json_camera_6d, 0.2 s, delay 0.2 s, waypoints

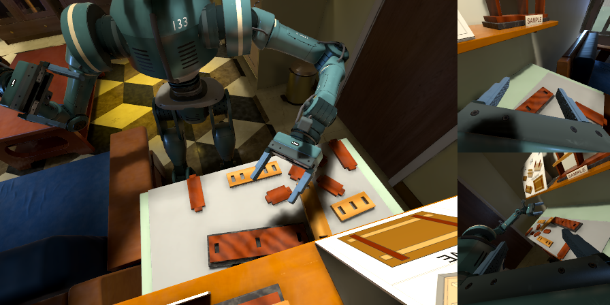R -375 -122 482, 96 27 0, -26 95 -14, 110. L 102 77 476, -56 82 -11, -70 -40 59, 94. Base. Camera 705, -7 -57 -82
{"right": {"position": [-0.375, -0.122, 0.482], "rotation": [0.035, -0.133, -0.990, -0.265, 0.954, -0.138], "gripper": 0.110}, "left": {"position": [0.102, 0.077, 0.476], "rotation": [-0.445, -0.405, -0.799, -0.700, -0.399, 0.592], "gripper": 0.094}, "base": [0.000, 0.000, 0.000]}

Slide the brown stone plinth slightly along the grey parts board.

{"right": {"position": [-0.375, -0.122, 0.481], "rotation": [0.035, -0.134, -0.990, -0.264, 0.955, -0.138], "gripper": 0.110}, "left": {"position": [0.093, 0.124, 0.504], "rotation": [-0.633, -0.278, -0.722, -0.535, -0.517, 0.668], "gripper": 0.094}, "base": [0.000, 0.000, 0.000]}
